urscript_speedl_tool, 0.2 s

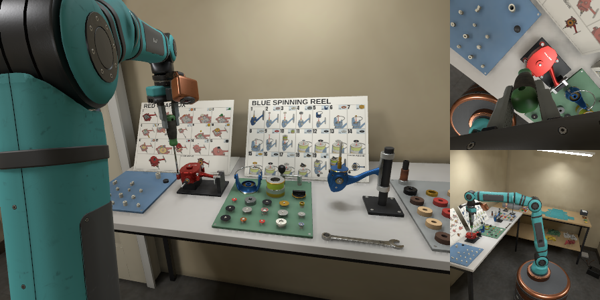R -189 194 848, 0 100 0, 75 0 67, 31. Base. Camera 430, -2 33 94, 100 7 0

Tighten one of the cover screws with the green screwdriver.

speedl(in_tool([0.001, -0.002, -0.001, 0.01, -0.03, -1.88]), a=5)
rq_move(255)
set_base([0.000, 0.000, 0.00])
